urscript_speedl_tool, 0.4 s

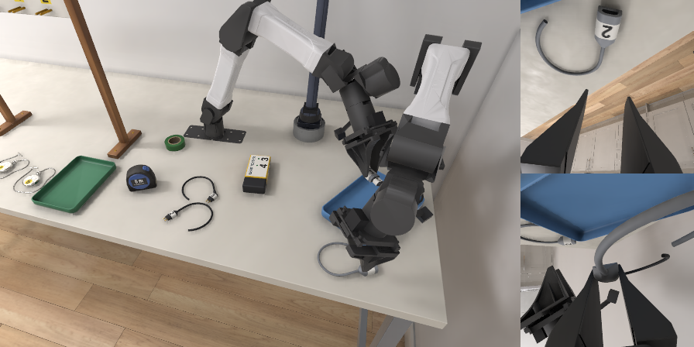R 241 515 558, 30 65 -70, 91 4 42, 23. L 185 552 350, -40 91 -13, 26 -2 -97, 41. Camera 630, -1 68 73, 100 2 0

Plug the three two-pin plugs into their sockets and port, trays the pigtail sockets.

speedl(in_tool([0.092, 0.069, 0.169, 0.02, -0.02, 0.26]), a=5) # right
rq_move(211) # right
speedl(in_tool([0.002, 0.001, 0.002, 0.00, 0.01, 0.00]), a=5) # left
rq_move(117) # left
